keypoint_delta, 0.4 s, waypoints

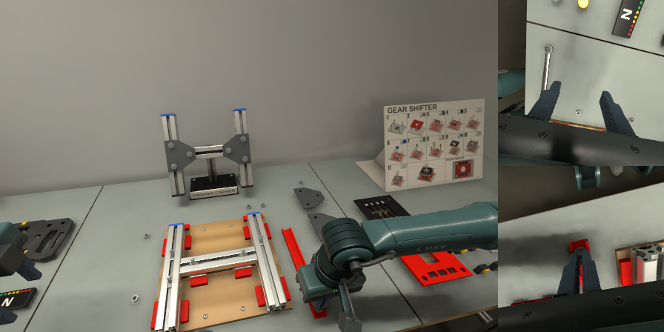R 149 500 198, 0 100 0, -98 0 -19, 6. L -389 389 165, 0 100 0, -18 0 98, 58. Base. Camera 1382, 0 59 81, 100 0 0

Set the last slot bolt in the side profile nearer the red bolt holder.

R493468498494500498505500501 L500500500
